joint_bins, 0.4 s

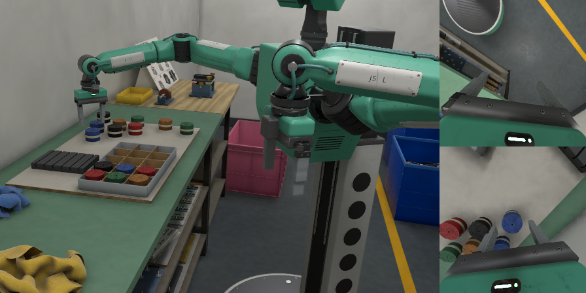R joints 98 62 -107 75 -83 81 -97, 638 -539 88, 0 0 -100, 95 31 0, 70. L joints 32 108 -16 126 113 -94 30, 356 466 268, 0 0 -100, 0 100 0, 110. Torso joints 571. Base. Camera 726 1153 594, -32 -89 -34, -95 32 5

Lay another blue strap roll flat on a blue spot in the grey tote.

126 129 128 125 128 127 124 162 128 128 128 128 128 128 128 255 128 128 128 128
